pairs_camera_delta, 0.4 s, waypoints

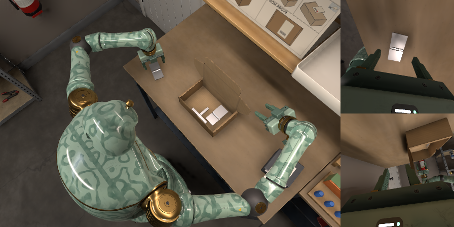R 380 -13 1093, -37 -39 84, -82 56 -10, 45. L -80 -250 1338, 12 34 93, 93 -37 2, 86. Base. Camera 1225, -12 -35 -93

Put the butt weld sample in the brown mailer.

R: position x=-12 y=-20 z=+26 rotation rx=+0.3 ry=-2.7 rz=+0.0 | L: position x=+0 y=+0 z=+1 | base forward=+0 left=+0 turn_left=-0.1
